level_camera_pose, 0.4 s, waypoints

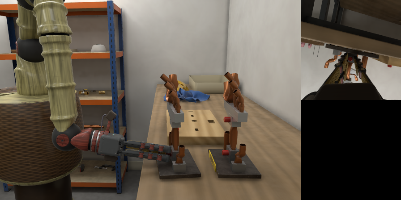R 31 305 663, 98 19 1, -6 25 97, 21. Camera 345, 0 22 98, 100 2 0
R508576416598519501494525597021

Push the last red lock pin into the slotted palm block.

R495547417589528536456532584035
